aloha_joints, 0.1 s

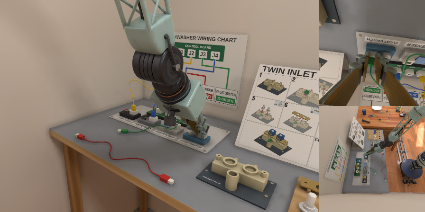R joints -1 49 107 3 -20 -2, 1012 4 59, 69 -1 -72, 2 100 0, 15. Torso joints 151. Base. Camera 379 -294 379, 76 56 -33, 60 -80 3
[-0.011, 0.850, 1.875, 0.056, -0.349, -0.027, 0.09, 0.151, 0.000, 0.000, 0.000]

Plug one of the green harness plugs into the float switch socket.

[-0.011, 0.847, 1.860, 0.079, -0.301, -0.053, 0.17, 0.150, 0.000, 0.000, 0.000]
